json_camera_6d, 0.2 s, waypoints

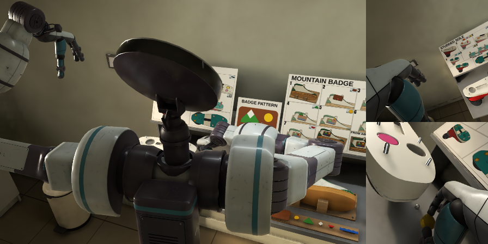R 114 185 1750, 9 82 56, -46 -47 75, 14, tips 25 34 133, 26 81 135, 9 56 79. L -421 -213 1353, 10 83 56, -24 56 -79, 119, tips 21 14 152, 30 -130 154, 6 -130 154. Base. Camera 1216, -10 -82 -56
{"right": {"position": [0.114, 0.185, 1.750], "rotation": [-0.882, 0.330, -0.336, -0.462, -0.467, 0.754], "gripper": 0.014, "thumb": [0.025, 0.034, 0.133], "index": [0.026, 0.081, 0.135], "middle": [0.009, 0.056, 0.079]}, "left": {"position": [-0.421, -0.213, 1.353], "rotation": [0.965, 0.052, -0.259, -0.242, 0.562, -0.790], "gripper": 0.119, "thumb": [0.021, 0.014, 0.152], "index": [0.030, -0.130, 0.154], "middle": [0.006, -0.130, 0.154]}, "base": [0.000, 0.000, 0.000]}

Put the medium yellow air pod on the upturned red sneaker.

{"right": {"position": [0.107, 0.137, 1.708], "rotation": [-0.919, 0.288, -0.269, -0.382, -0.485, 0.787], "gripper": 0.000, "thumb": [0.024, 0.038, 0.132], "index": [0.027, 0.075, 0.133], "middle": [0.009, 0.056, 0.079]}, "left": {"position": [-0.421, -0.213, 1.353], "rotation": [0.965, 0.053, -0.258, -0.242, 0.563, -0.790], "gripper": 0.119, "thumb": [0.021, 0.014, 0.152], "index": [0.030, -0.130, 0.154], "middle": [0.006, -0.130, 0.154]}, "base": [0.000, 0.000, 0.000]}
